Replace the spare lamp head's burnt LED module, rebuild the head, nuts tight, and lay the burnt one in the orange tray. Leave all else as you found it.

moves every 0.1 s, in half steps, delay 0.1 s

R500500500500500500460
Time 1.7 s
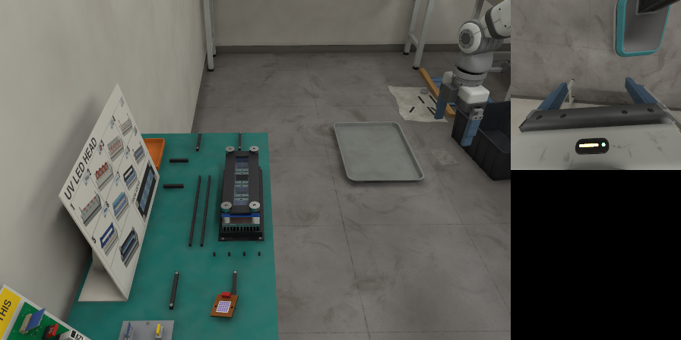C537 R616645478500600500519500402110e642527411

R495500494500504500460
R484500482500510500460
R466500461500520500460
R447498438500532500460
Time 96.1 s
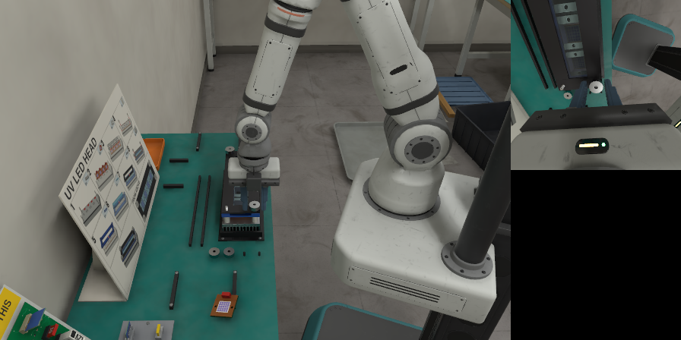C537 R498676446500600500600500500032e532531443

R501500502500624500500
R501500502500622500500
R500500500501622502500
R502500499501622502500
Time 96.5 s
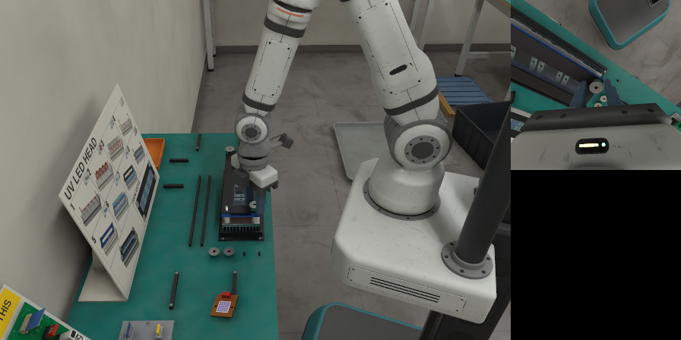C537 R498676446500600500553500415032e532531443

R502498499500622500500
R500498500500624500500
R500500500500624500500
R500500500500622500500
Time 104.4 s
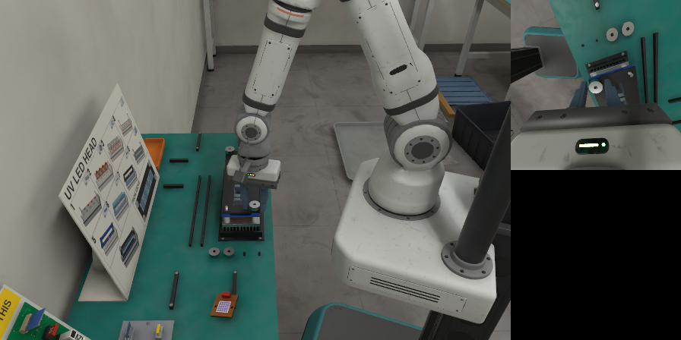C537 R498676446500600500403500523032e532531443

R502500499500586500500
R500500500500550500500
R500498500500518500500
hold
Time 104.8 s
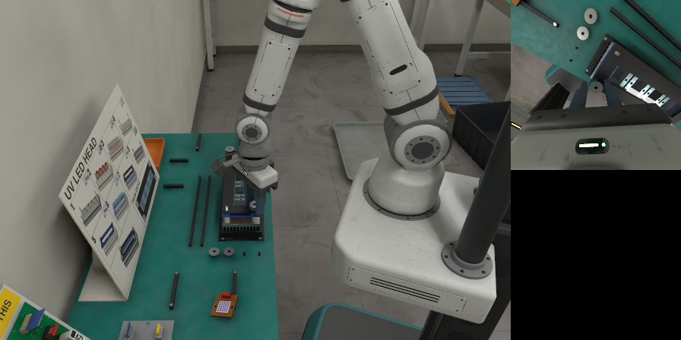C537 R498676446500600500441500581032e532531443

hold
R500500500500482500468
R500500500500460500500
R500500500500426500500
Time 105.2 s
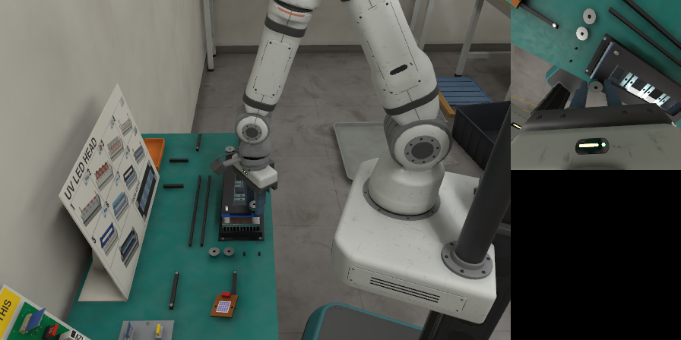C537 R498676446500600500440500580032e532531443

R500500500500396500500
R500500500500382500500
R500500500500378500500
R500500500500378500500
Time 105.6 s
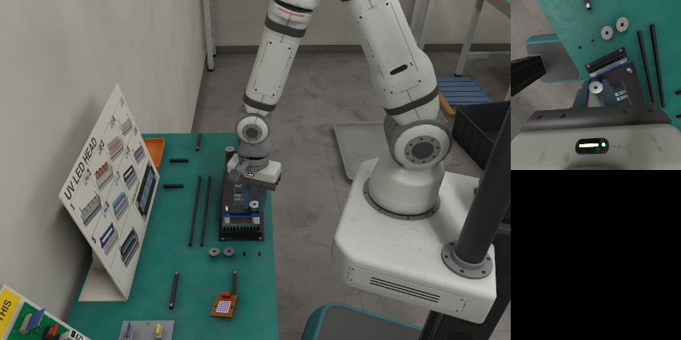C537 R498676446500600500403499525024e532531443

R500500500500378500500
R500500500500376500500
R500500500500376500500
R500500500502378499500
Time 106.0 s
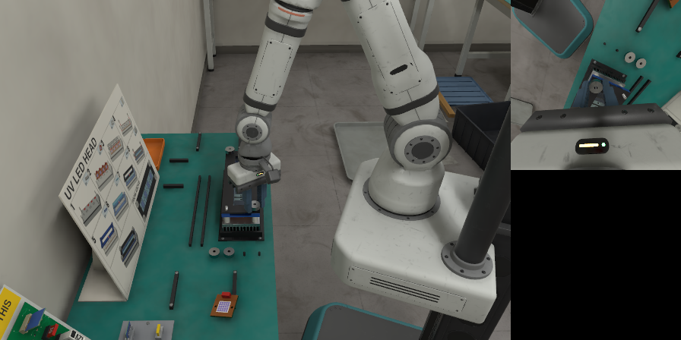C537 R498676446499600500420500439024e532531443

R500500500502378499500
R500500500499376498500
R500500500499376498500
R500500500500378500500
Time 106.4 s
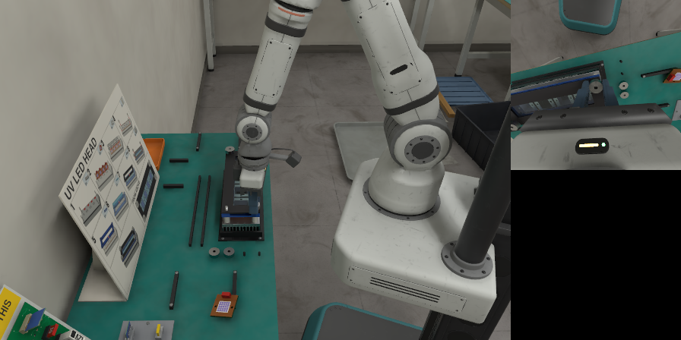C537 R498676446499600500486500401024e532531443

R500500500500378500500
R500500500500378500500
R500500500500376500500
R500500500500376500500
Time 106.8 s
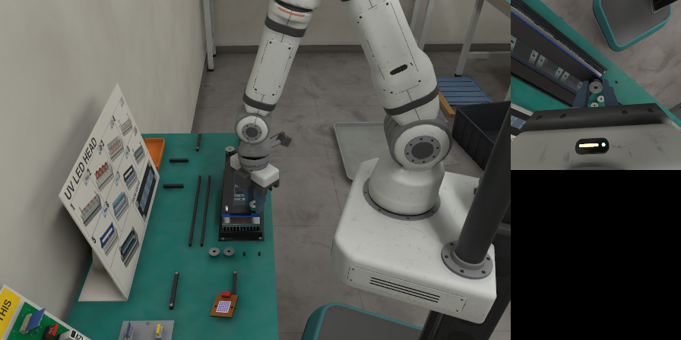C537 R498676446500600500577500436024e532531443

R500500500500378500500
R500500500500378500500
R500500500500378500500
R500500500500378500500
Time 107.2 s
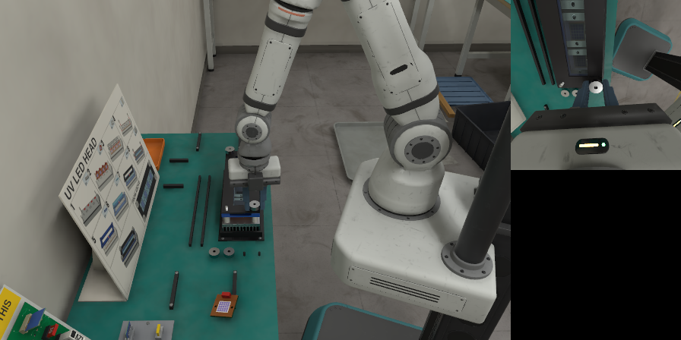C537 R498676446500600500598500520024e532531443

R500500500500380500500
R500500500500392500500
R500500500500414500500
R500500500500450500500
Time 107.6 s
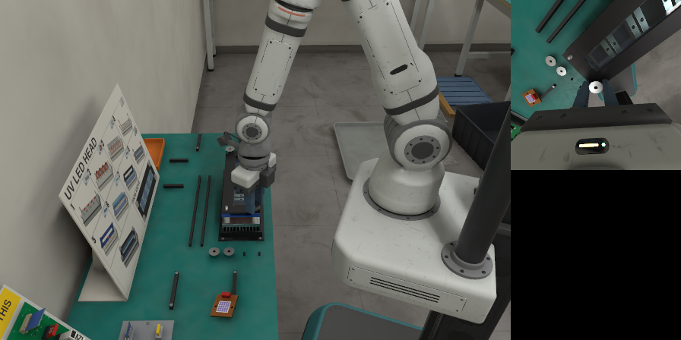C537 R498676446499600500557500582024e532531443

hold
R500500500500496500500
hold
hold
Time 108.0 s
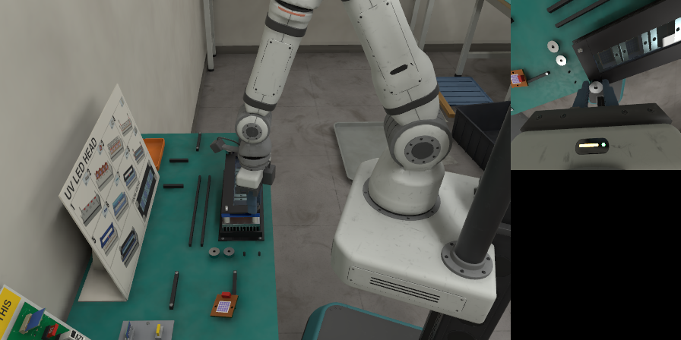C537 R498676446499600500529500596024e532531443

R500500500502518499510
R500500500500540500508
R500500500500574500500
R500500500500604500500
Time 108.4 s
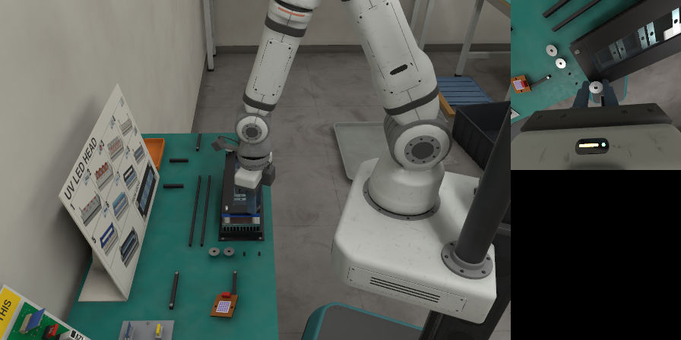C537 R498676446500600500542500591024e532531443

R500500500500618500500
R500500500500622500500
R500500500502622499500
R500500500502622499500
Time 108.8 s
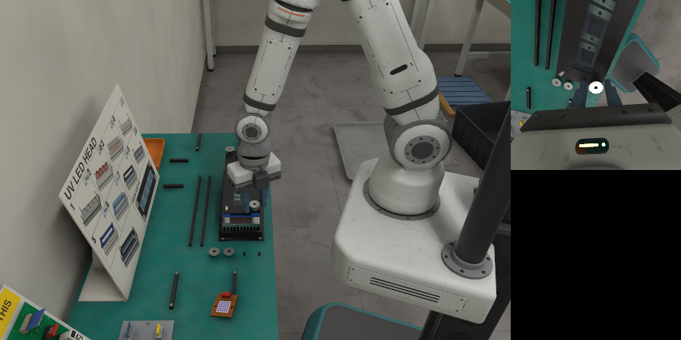C537 R498676446500600500595500532032e532531443

R500500500500624500500
R501500502501624502500
R501500502501622502500
R502498499500622500500
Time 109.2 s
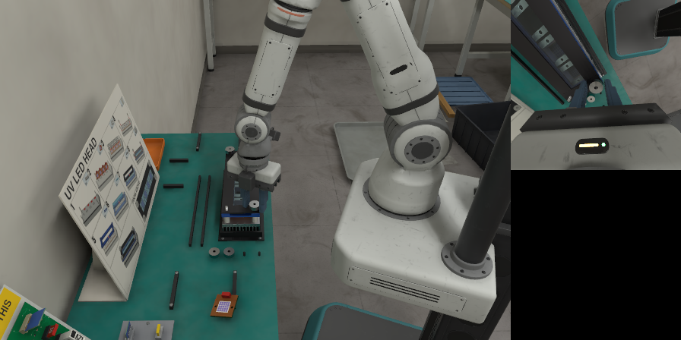C537 R498676446500600500584500446032e532531443

R502498499500622500500
R500500500500622500500
R500500500500622500500
R500500500500624500500
